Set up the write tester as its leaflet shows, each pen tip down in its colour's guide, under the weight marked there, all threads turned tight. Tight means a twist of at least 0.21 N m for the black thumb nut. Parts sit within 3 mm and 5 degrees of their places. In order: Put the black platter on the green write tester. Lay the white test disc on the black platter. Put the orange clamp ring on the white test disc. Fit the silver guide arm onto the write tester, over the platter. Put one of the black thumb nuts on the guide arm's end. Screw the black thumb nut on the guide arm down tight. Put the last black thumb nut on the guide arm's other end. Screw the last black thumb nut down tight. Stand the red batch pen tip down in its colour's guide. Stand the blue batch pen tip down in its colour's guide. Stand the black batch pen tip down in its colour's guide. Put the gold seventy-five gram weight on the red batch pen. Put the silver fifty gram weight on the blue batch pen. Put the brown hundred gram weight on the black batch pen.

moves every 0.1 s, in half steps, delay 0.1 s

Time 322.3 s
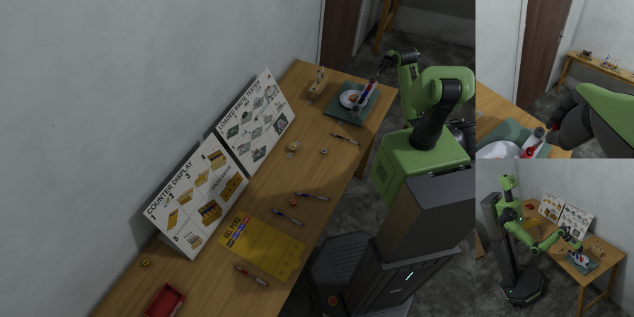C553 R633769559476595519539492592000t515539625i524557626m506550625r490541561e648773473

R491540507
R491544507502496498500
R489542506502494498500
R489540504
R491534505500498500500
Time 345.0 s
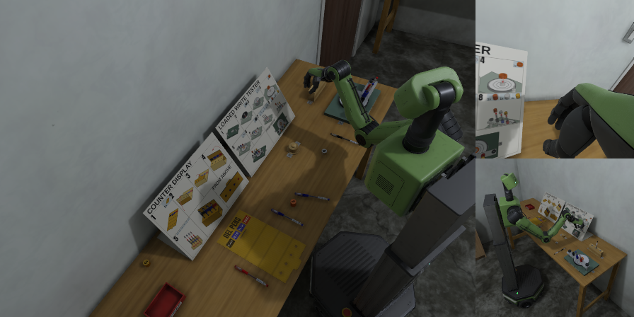C553 R550770542474597504474489596025t515527624i524567625m507567626r490540566e601777475

R526508577496510489500
R531510586496510485500
R532510590498508486500
R532510590498506486500
R531510584498502488500
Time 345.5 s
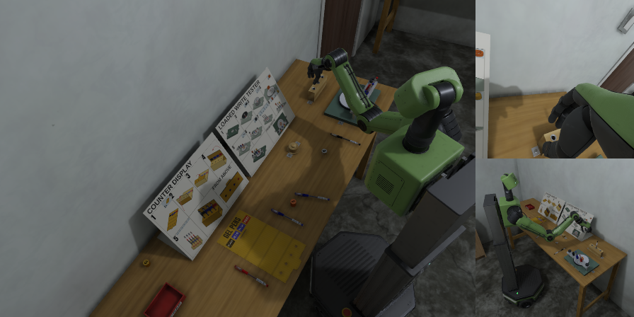C553 R557772561485599502481495598030t515524624i524569625m507569626r490540566e604767486

R530510578500500488500
R527510571502498490500
R524508565502496490500
R521508558499496492500
R517506547499496492500
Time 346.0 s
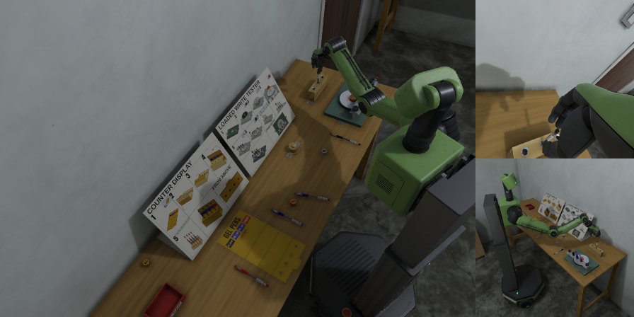C553 R565775581495600500480499598030t515524624i524569625m507569626r490540566e605753496

R514504537501496494500
R510504524503496496500
R508502515
R503502507500498498500
R500500502
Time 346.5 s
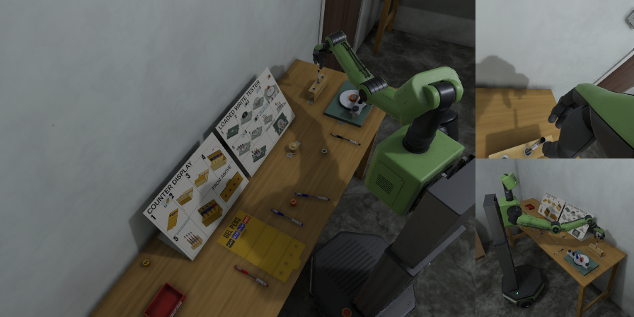C553 R568777590500600500477500597030t515524624i524569625m507569626r490540566e605742501

hold
hold
R500518500
R500536498
R500546498500502500500
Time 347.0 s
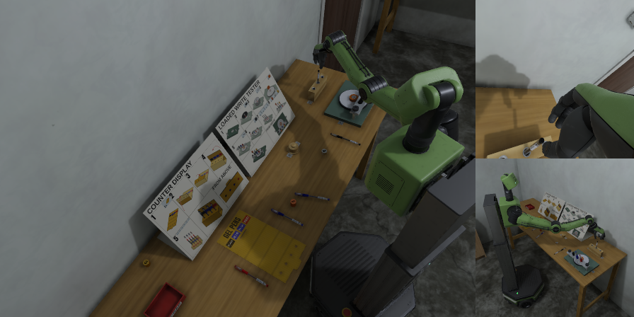C553 R568778590500600500476500597030t515524624i524569625m507569626r490540566e605742501

R500544500
R500540500
R498532500
R498518500
R500506498500500500500
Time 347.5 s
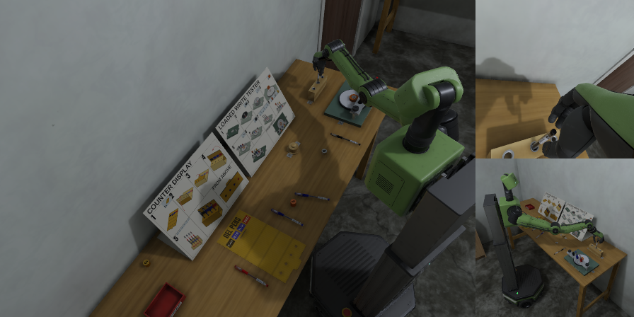C553 R568788590500600500477500597030t515524624i524569625m507569626r490540566e605745500

hold
Rt500505500i500496500m500495500
R500500500i500495500m500494500
Rt500505500i500495500m500494500
Rt500504500i500495500m500494500
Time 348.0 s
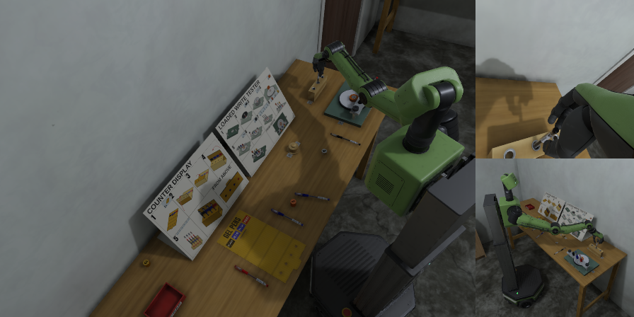C553 R568789590500600500477500597023t515528624i524566625m507565626r490540566e605746499

Rt500504500i500495500m500494500
Rt500504500i500495500m500494499
Rt500504500i500494500m499494499
Rt500504500i500494500m499494500
Rt500504500i500494500m500495500
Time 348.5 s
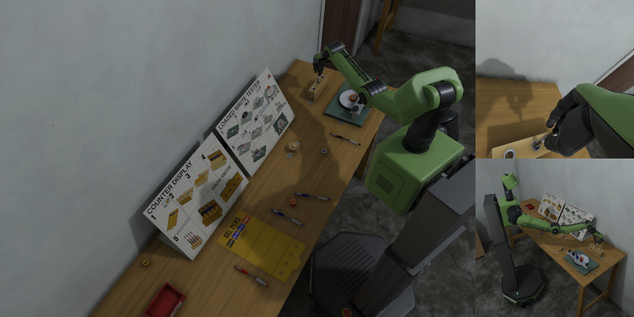C553 R568789590500600500477500597009t515534624i524559626m507556625r490540566e605746500

Rt500505500i500494500m500496500
Rt500501500i500497500m500499500
Rt500504498i499498498m500498498r500500499
Rr500500497
Rt500507498i499497499m500496499
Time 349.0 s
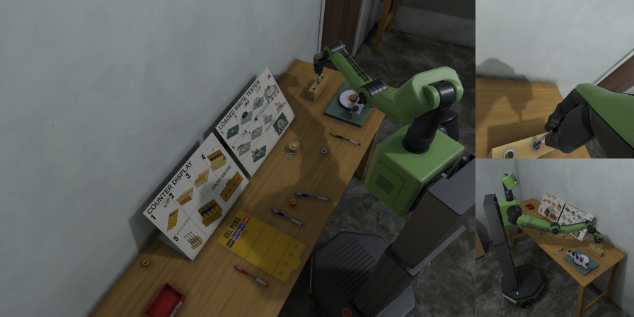C553 R568789590500600500477500597002t515536625i524553626m506552625r490540565e605746500

R500500500r500500497
hold
hold
R500482500
R500462500
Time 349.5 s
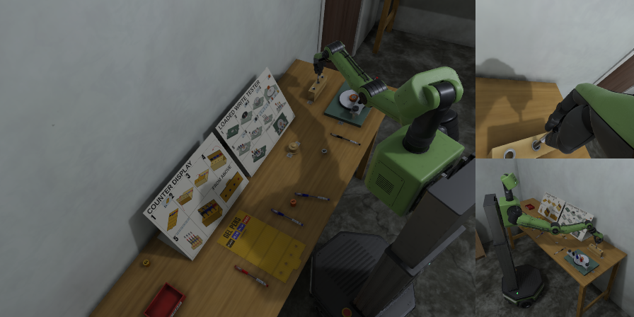C553 R568789590500600500477500597001t515537624i524553626m506551626r490540562e605746500

R500444500i499496499r500501499
R500438498
R505438497
R509442493500502500500
R522452487500506500500
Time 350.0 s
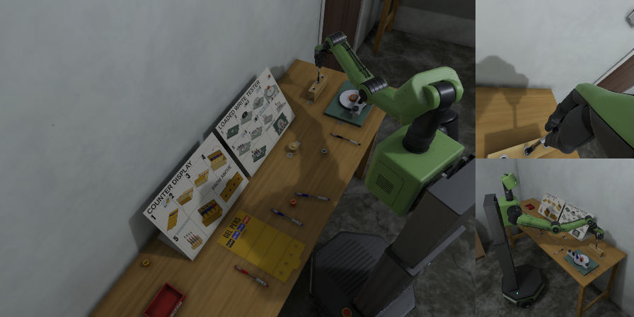C553 R568777590500600500477500597001t515537624i524553626m506551626r490541561e605743501

R535462481500510500500
R542472478498512500500
R542474478498512500500
R533478481500510500500
R527484486500508500500
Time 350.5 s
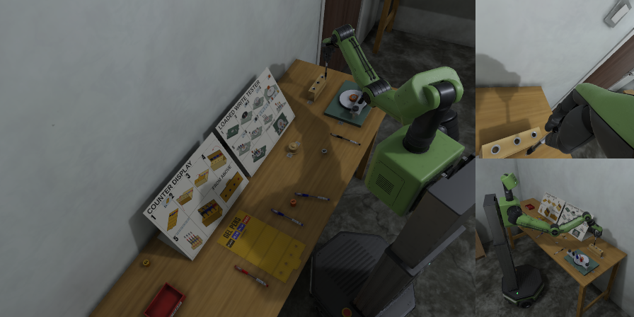C553 R577766585500600500485500599001t515536624i524553626m506551626r490541561e610747500

R513492492
R505498497
hold
hold
B496500500
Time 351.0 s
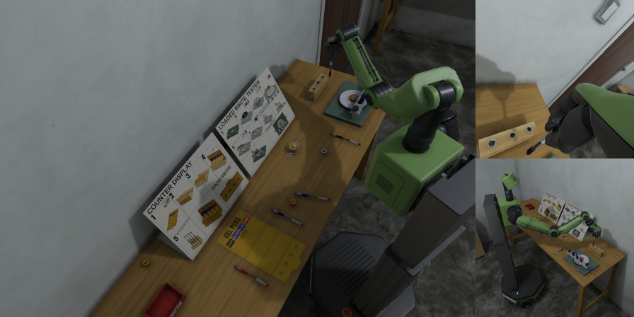C553 R580764583500600500489500599001t515536624i524553626m506551626r490541561e612749500

B485500501
B470500501
B455500501
Rt501506499 B445500501
B441500501
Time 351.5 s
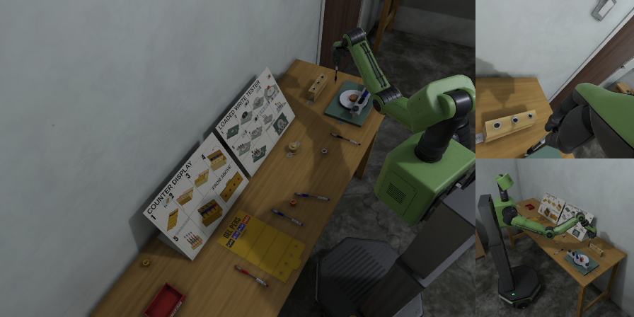C553 R588764572500600500489500599001t515536624i524553626m506551626r490541561e618749491

B443500501
B450500501
B462500501
B476500501
hold
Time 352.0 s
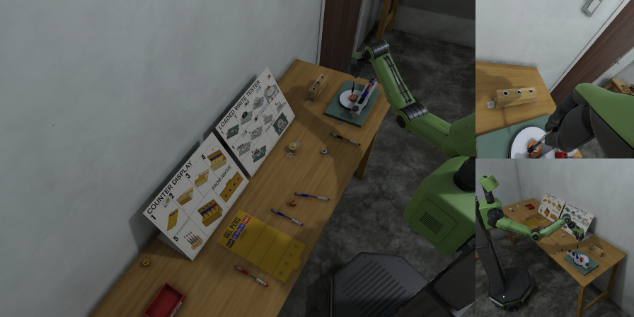C553 R602763550500600500489500599001t516536625i524553626m506551626r490541561e633749469

hold
hold
hold
hold
hold
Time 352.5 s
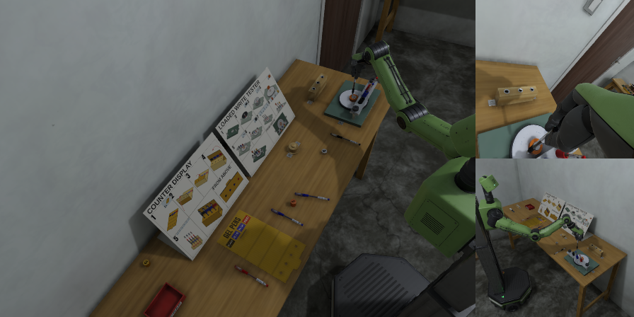C553 R602764550500600500488500599001t516536625i524553626m506551626r490541561e634749467

hold
hold
R507482497500502500500
R513464494
R522454489504508503500
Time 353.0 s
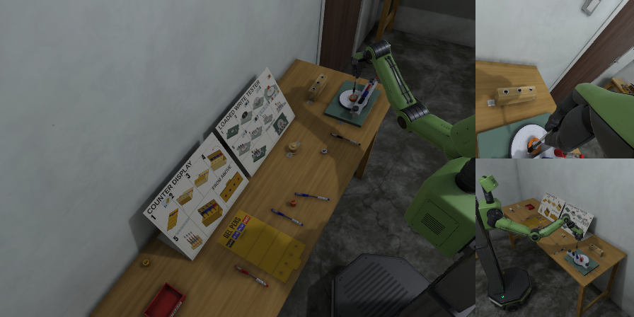C553 R602763550500600500489500599001t516536625i524553626m506551626r490541561e634749467

R529458484505514507500
R533472481508522511500
R534488479510526514500
R534498477512526516500
R532502479512526516500
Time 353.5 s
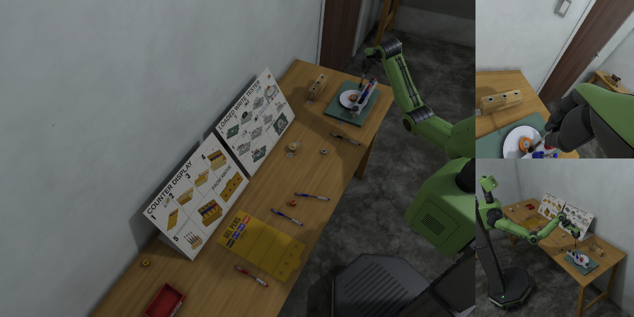C553 R610754545492599508506493600001t516536625i524553626m506551626r490541561e640753467

R532506479509528518500
R532508479507528517500
R531512481506524515500
R529518484504522511500
R526524488501516508500
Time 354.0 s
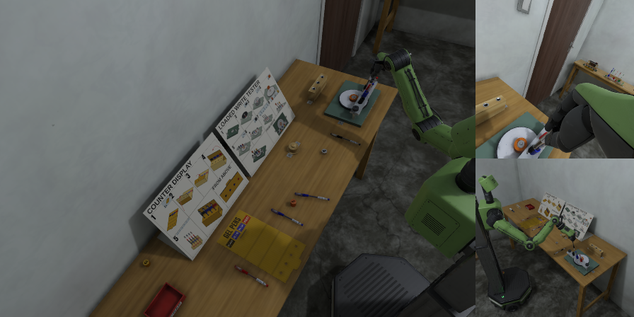C553 R618756540481596519531487594001t516536625i524553626m506551626r490541561e650762463

R519524493499512504500
R511516496
hold
hold
hold
R500502502498502502500
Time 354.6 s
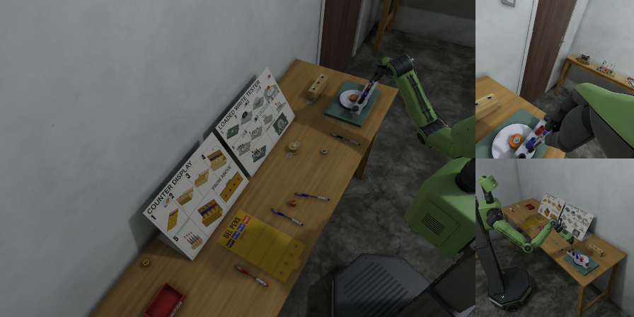C553 R621760539480596521538488592001t516536625i524553626m506551626r490541561e655766460

R500504502495504503500
R500506500495506503500
R498508500495506503500
R498512500495506503500
R498514502495504503500
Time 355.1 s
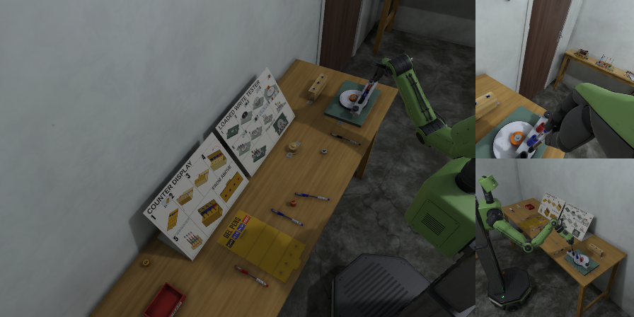C553 R621762539478596518542493590001t516536625i524553626m506551626r490541561e654765461

R496518501
R495520503500498500500
R495520503
R495520503
R493524503500496500500
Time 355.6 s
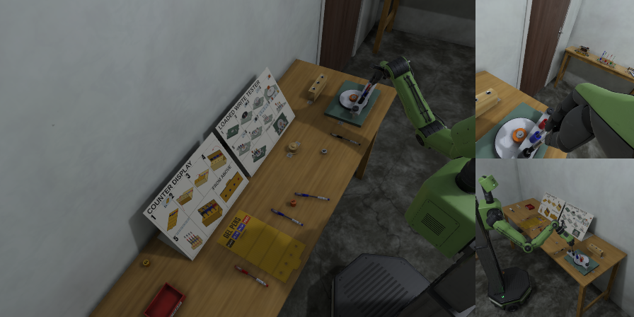C553 R620767540477596517542494590001t516536625i524553626m506551626r490541561e654766460

R491528503
R491534505502494498500
R491538505
R491542505502494500500
R491540507502494500500
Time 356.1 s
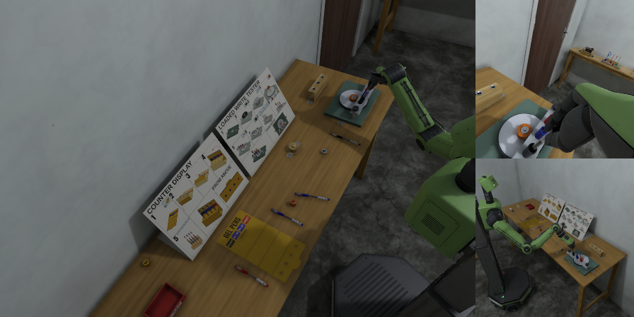C553 R618775541477596517539493592001t516536625i524553626m506551626r490541561e654770457

R491536505502494498500
R493530503
R496518501500498500500
R498508502500498500500
hold
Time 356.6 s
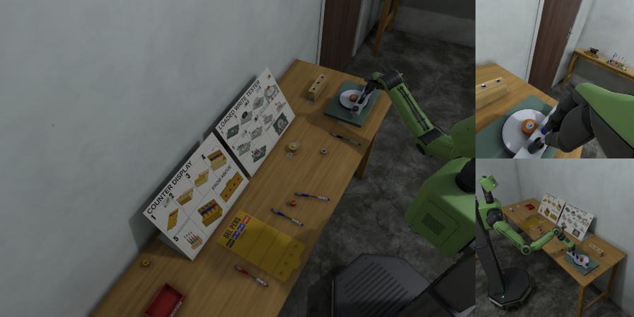C553 R617783542477596517535492593001t516536625i524553626m506551626r490541561e654773454

hold
Rt500505498i500497499m500499499
Rt500502500i500499500m500499500
Rt500499500i500501500m500501500
Rt500498500i500502500m500502500
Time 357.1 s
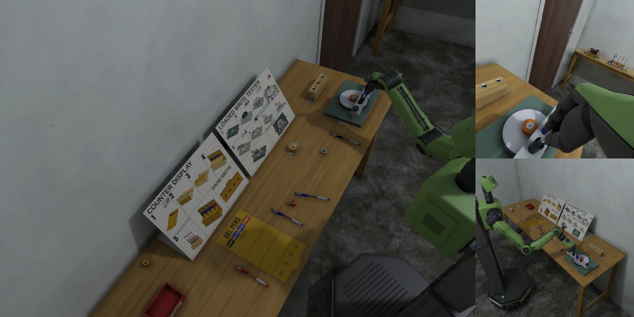C553 R617783542477596517535492593001t516536625i524553626m507551626r490541561e654773454

Rt500497500i500504500m500503500
Rt500496500i499505500m500505500
Rt500490499i499514500m500514499r500499502
Rt500493499i500511499r500499504
Rt499496500i500506499r500499504
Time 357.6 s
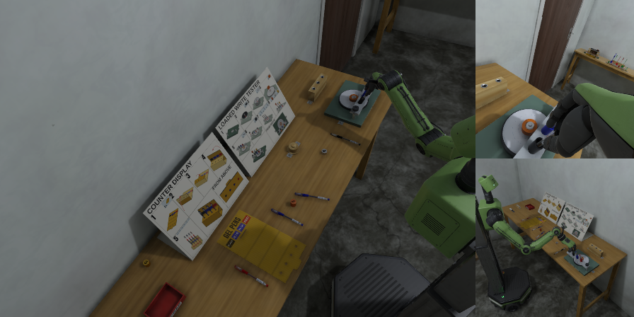C553 R617783542477596517535492593019t516529625i523564626m507561625r490541562e654773454

Rr500500503
R500496498t500501500
R505482497500502500500
R507466495498506502500r500500501
R509454493498508502500
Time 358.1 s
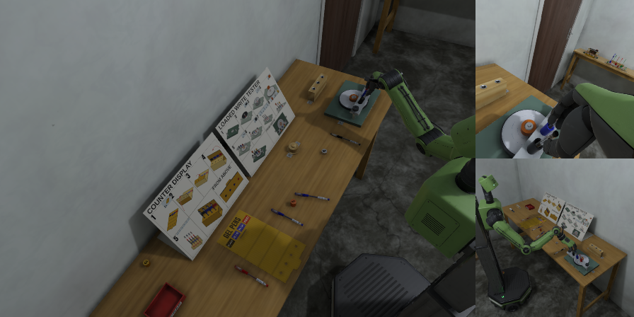C553 R617781542477596517536492593024t515527624i524567625m507567625r490540565e654772455

R511448494498508502500m500499500
R511454494498506500500
R509466495498504500500
R504482499
R500494500500502500500
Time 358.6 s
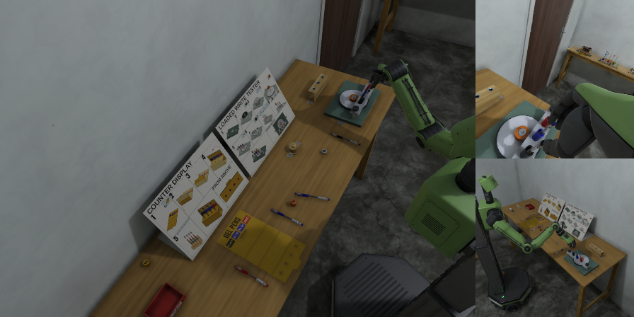C553 R620770540478596517541494591024t515528624i524567625m507566625r490540566e654768458

hold
hold
hold
R500500500500500500500 B500500504
B499500511
B498500520
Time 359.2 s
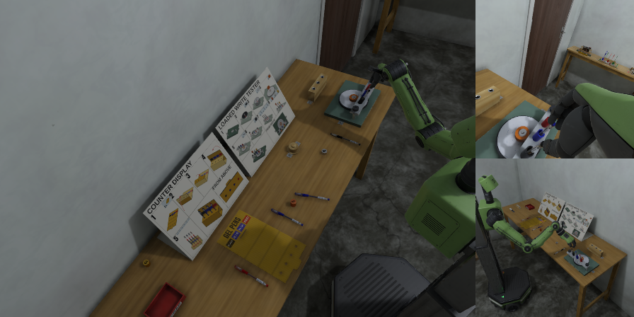C553 R618770540477596517541494591024t515528624i524567625m507566625r490540566e653768459

R498498500 B496500528
B496500536
R498500498 B495500543
R498500498 B494500550
B493500556
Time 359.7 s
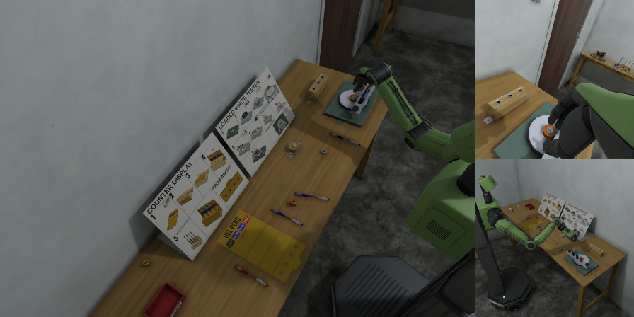C553 R597770536475596514529494595024t515528624i524567625m507566625r490540566e643768459

B493500562
R498498500 B492500568
B491499573
B491499577
B490499580
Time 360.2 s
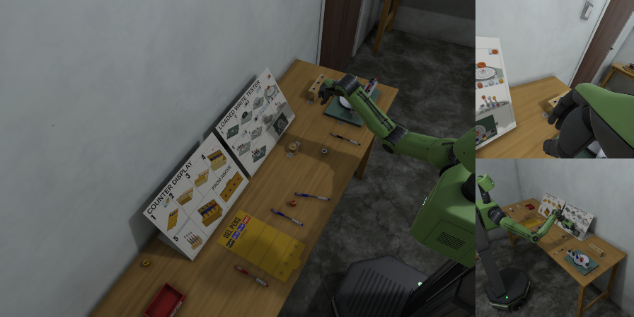C553 R557770520473596507505494600024t515528624i524567625m507566625r490540566e621768456

R498500498 B490499583
B490499585
B490499587
B489499587
B489499587
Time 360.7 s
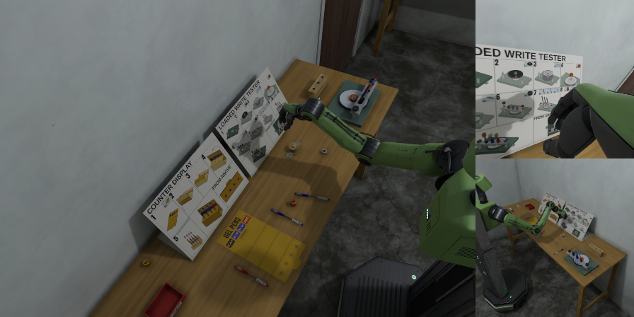C553 R513770486472596498475494597024t515528624i524567625m507566625r490540566e594768445

B490499586
B490499584
R498500500500500500500 B491499581
R500500500 B491499577
B491499574
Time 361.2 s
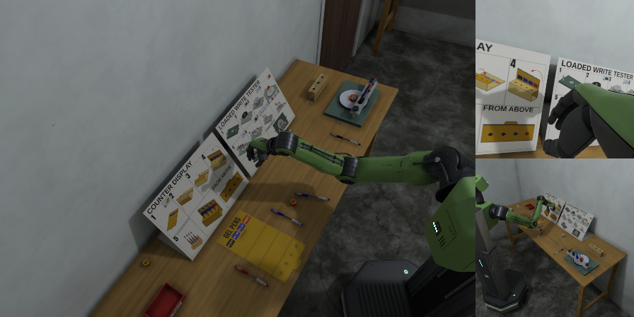C553 R482770441474596490447494585024t515528624i524567625m507566625r490540566e571768426

B491499569
B493499563
B494499557
B494499552
R500500500 B494499545
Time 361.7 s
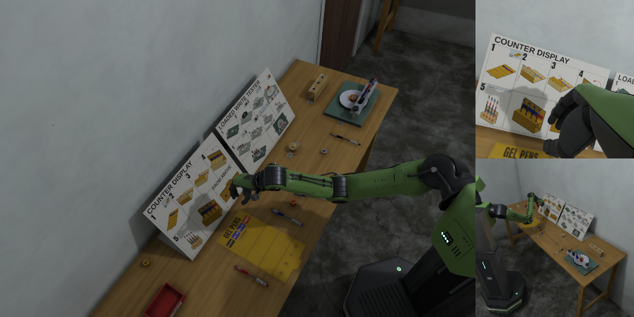C553 R468770401477596484429494570024t515528624i524567625m507566625r490540566e558768407

B495500537
R502498502 B497500529
R500500502 B498500521
R498502502500500500500 B499500514
R500500502
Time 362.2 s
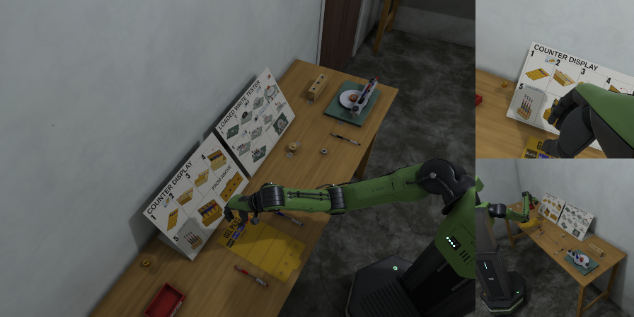C553 R465770381478596482421494562024t515528624i524567625m507566625r490540566e553768396

B504500502
B513500502
R498502498 B523500504
B532500506
B540500509
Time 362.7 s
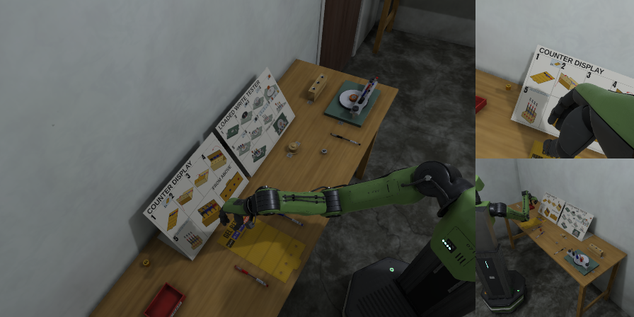C553 R460769378478596482421494561024t515528624i524567625m507566625r490540566e548768393

B548500510
B555500511
B561501512
B565501513
B569501511
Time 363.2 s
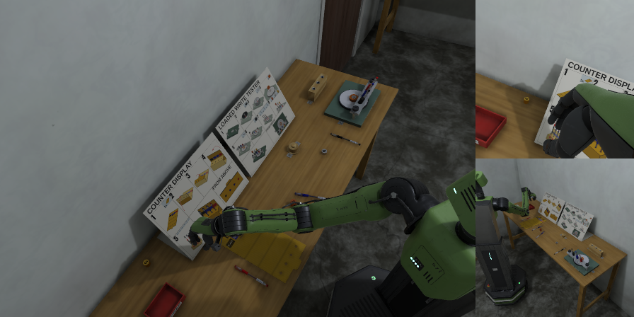C553 R433770360479596481419494558024t515528624i524567625m507566625r490540566e523768380

B572501510
B573501512
B572501512
B570501511
B568501511
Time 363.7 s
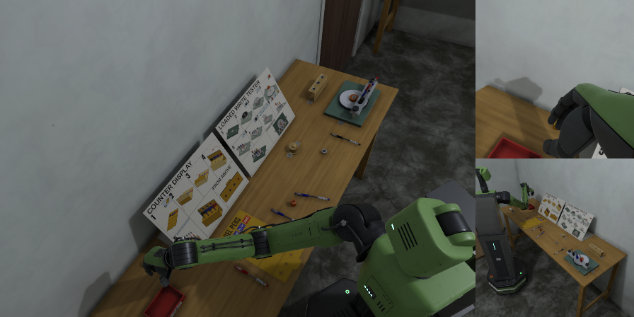C553 R398770336480596480416494555024t515528624i524567625m507566625r490540566e488768360

B565501510
B559500509
B553500508
B545500508
B537500507
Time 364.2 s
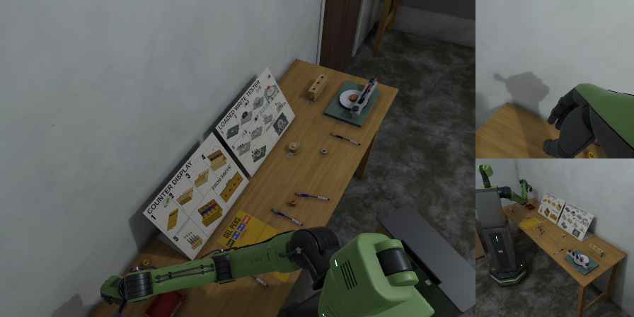C553 R369770316481596480415494552024t515528624i524567625m507566625r490540566e457768342

B529500505
B520500504
B510500502
hold
hold
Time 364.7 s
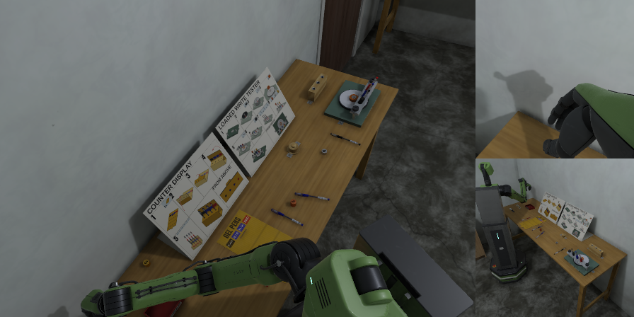C553 R359770307481596479414494550024t515528624i524567625m507566625r490540566e445768333

hold
hold
hold
hold
hold
